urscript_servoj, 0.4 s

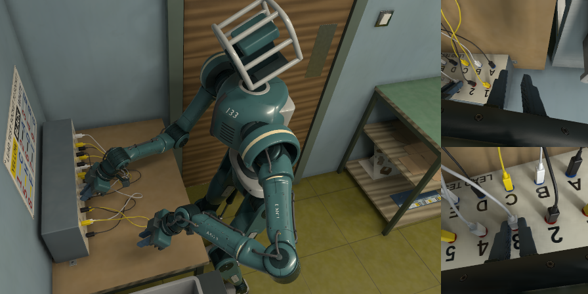R joints 37 -9 -31 76 -11 -78 33, 617 -9 141, 66 -1 -75, 0 100 -1, 12. L joints 55 73 -78 128 36 -48 51, 451 233 162, 63 -24 -73, 35 94 0, 22. Torso joints 460. Base. Camera 482 844 1176, -28 -66 -70, -94 32 8
servoj([0.6434, -0.1647, -0.5415, 1.3302, -0.1877, -1.3615, 0.5705]) # right
rq_move(226) # right
servoj([0.9602, 1.2661, -1.3591, 2.2401, 0.6341, -0.8340, 0.8948]) # left
rq_move(204) # left
set_torso([0.460])
set_base([0.000, 0.000, 0.0000])

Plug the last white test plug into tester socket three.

servoj([0.6701, -0.1681, -0.5338, 1.2696, -0.1875, -1.3049, 0.5734]) # right
rq_move(255) # right
servoj([0.9622, 1.2604, -1.3599, 2.2295, 0.6419, -0.8317, 0.8879]) # left
